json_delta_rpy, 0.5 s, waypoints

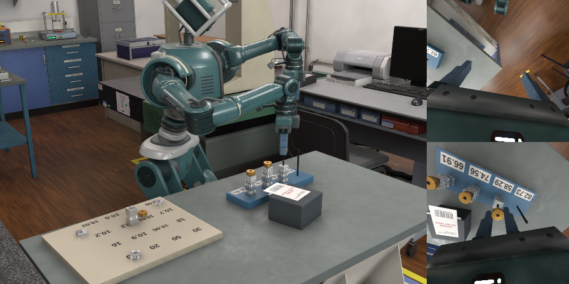R 458 -198 139, 0 0 -100, -20 98 0, 25. L 381 169 210, 0 0 -100, 0 100 0, 110. Base. Camera 879 -1665 678, -39 86 -32, 91 41 -1

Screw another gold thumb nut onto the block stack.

{"right": {"position": {"x": -0.2, "y": 0.9, "z": -25.7}, "grip": 0.18}, "left": {"position": {"x": 0.1, "y": 0.0, "z": 0.0}}, "base": {"forward": -0.1, "left": -0.1, "turn_left": 0.0}}
